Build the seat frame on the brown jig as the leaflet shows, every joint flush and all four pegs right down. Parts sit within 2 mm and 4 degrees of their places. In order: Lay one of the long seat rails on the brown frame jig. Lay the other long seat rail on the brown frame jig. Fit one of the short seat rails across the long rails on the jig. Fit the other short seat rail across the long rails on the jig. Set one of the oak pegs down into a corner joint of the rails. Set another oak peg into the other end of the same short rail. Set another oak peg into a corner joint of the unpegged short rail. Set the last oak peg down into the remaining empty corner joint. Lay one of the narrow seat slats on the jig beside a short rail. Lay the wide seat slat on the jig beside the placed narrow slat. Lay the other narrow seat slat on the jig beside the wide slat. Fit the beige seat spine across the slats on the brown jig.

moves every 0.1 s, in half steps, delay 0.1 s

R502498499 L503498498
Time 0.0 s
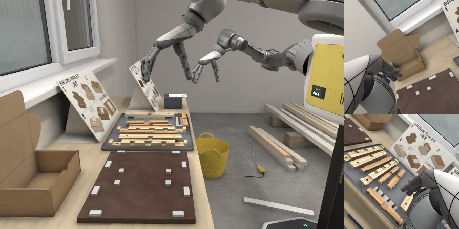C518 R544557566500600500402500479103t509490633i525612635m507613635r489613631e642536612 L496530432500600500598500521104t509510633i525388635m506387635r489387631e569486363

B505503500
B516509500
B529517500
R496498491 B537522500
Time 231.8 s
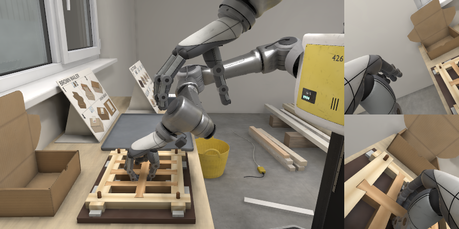C518 R478602414497600508400497501018t516533634i526567635m507568636r488547560e518544498 L509530366500600500598500521104t509510633i525388635m506387635r489387631e591488305

Rt501526491
Rt501526491
R501498502t501526491
Rt501526491
Rt501526491
Rt501526490
Rt501526491
Rt501526491
Rt501526491
Rt501526491
Rt501519494i498491497m499490496
R502500503t500506499i500497499m500497499
Rt500499500i500501500m500501500
hold
Rt500499500i500501500
Rm500501500
Rt500497500i500503500m500503500
Rt499493499i500508500m500508499r500498504
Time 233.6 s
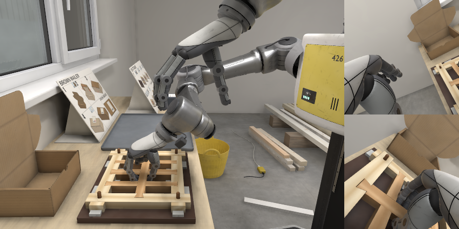C518 R478602414497600508400497501023t515531635i526570635m507570636r488547560e518544499 L509530366500600500598500521104t509510633i525388635m506387635r489387631e591488305

Rt499494499i500508500m500506499r500499505
Rt500497500i500504500r501499506
Rr501499506
Ri500499500r500499505
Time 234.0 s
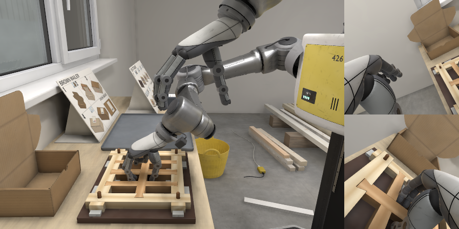C518 R478602414497600508400497501036t514524634i526577635m507577635r489545566e518544499 L509530366500600500598500521104t509510633i525388635m506387635r489387631e591488305

Rr500499504
R501494502r500499502
R501488502
R502472503
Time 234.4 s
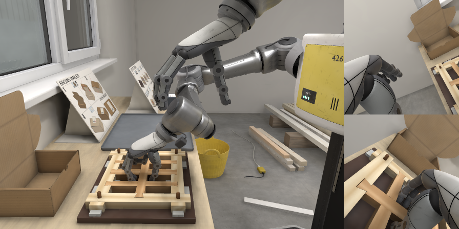C518 R478602414497600508400497501035t514525634i526577635m507577635r489544571e518543499 L509530366500600500598500521104t509510633i525388635m506387635r489387631e591488305

R502452503
R501426502
R501404502t500498500i500502500m500502500e489448498
R501394502t499495500i500506500m500506500e489438498
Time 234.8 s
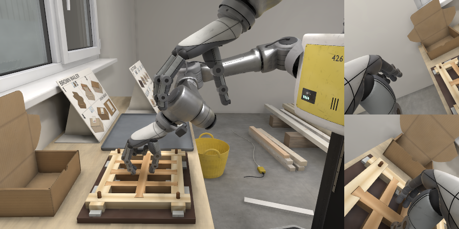C518 R478592414497600508400497501035t514525634i526577635m507577635r489544571e517539499 L509530366500600500598500521104t509510633i525388635m506387635r489387631e591488305

R500392507500500500500t499491499i500509500m500509500e491438504
R495400526t498490499i500510500m500510500
R490416550t498489500i500510500m500510500
R488450567t498489500i500510500m500510500
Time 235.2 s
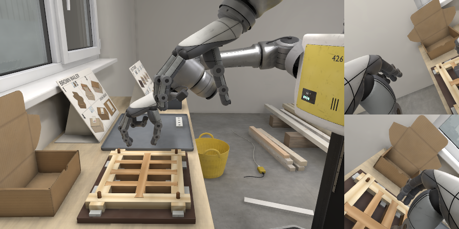C518 R477568417497600507400497501056t513515634i526587635m507588635r489544571e515524505 L509530365500600500598500521104t509510633i525388635m506387635r489387631e591488305

R485480574t498490500i500510500m500509500
R488494567t499494500m500506500
R491498552e506494541
R496498528
